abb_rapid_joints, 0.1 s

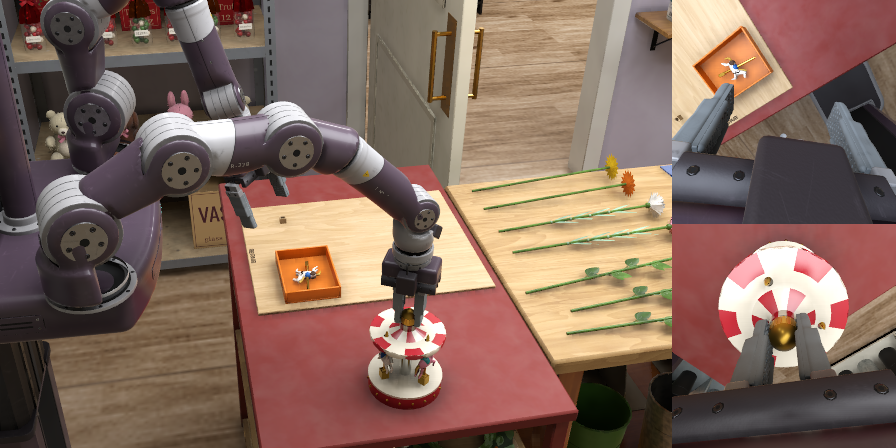R joints -13 61 19 55 0 45 130, 570 -74 164, 1 1 -100, 89 -46 1, 25. L joints -10 -6 43 127 -85 0 52, 338 141 283, 28 -5 -96, -65 -74 -16, 94. Torso joints 939. Base. Camera 253 -1185 1093, 14 83 -54, 99 -16 1
T_ROB_R: MoveAbsJ [-12.5,60.6,19.2,54.7,0.4,44.8,129.9], vmax, fine, tool0;
T_ROB_R: g_MoveTo 25.1;
T_ROB_L: MoveAbsJ [-10.1,-6.1,42.5,126.9,-84.8,0.3,52.3], vmax, fine, tool0;
T_ROB_L: g_MoveTo 94.0;
Set_torso [938.8];
Set_base [0.0,0.0,0.0];

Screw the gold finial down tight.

T_ROB_R: MoveAbsJ [-12.6,60.9,19.1,54.5,0.3,44.9,130.0], vmax, fine, tool0;
T_ROB_R: g_MoveTo 0.0;
T_ROB_L: MoveAbsJ [-10.1,-6.2,42.6,126.9,-84.8,0.3,52.3], vmax, fine, tool0;
